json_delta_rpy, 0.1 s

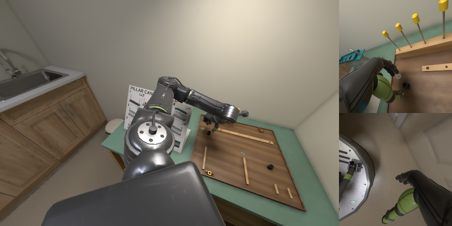R 123 -332 437, -71 23 -67, 61 -28 -74, 96, tips 15 -12 123, 21 106 124, 4 106 125, -13 107 122, -28 104 102. L 426 447 901, 0 0 -100, -13 -99 0, 44, tips 15 -17 124, 23 -76 125, 6 -77 126, -10 -40 66, -21 -39 60. Base. Head 73 42. Camera 46 81 1426, 22 71 -67, 96 -29 0

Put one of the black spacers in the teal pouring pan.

{"left": {"position": {"x": 0.3, "y": -0.9, "z": -5.7}, "rotation": {"roll": 0.0, "pitch": 0.1, "yaw": 0.9}}}
